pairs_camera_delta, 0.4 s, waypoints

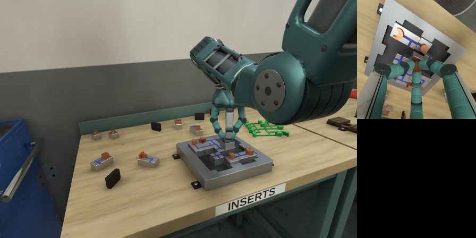R 144 49 586, 5 94 35, -94 16 -31, 10, tips 0 -13 151, 12 7 152, -12 7 152. Base. Camera 366, -5 -93 -36

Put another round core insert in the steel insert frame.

position x=-1 y=+5 z=+2 rotation rx=-0.4 ry=-0.5 rz=+0.5 grip=-2 thumb thumb_x=+0 thumb_y=+18 thumb_z=-10 index index_x=-26 index_y=-14 index_z=-19 middle middle_x=+24 middle_y=-13 middle_z=-17 | base forward=+0 left=+0 turn_left=+0.0
